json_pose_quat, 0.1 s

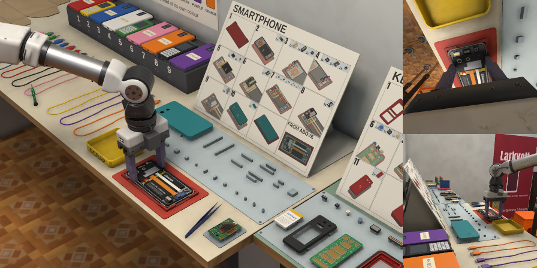R 692 -51 23, 0 0 -100, 96 -27 0, 68. Camera -232 -897 949, 67 49 -56, 57 -82 -5
{"arm": {"position": [0.692, -0.051, 0.023], "rotation": [0.002, 0.796, 0.605, 0.000], "gripper": 0.068}}

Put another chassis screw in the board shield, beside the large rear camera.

{"arm": {"position": [0.692, -0.050, 0.024], "gripper": 0.078}}
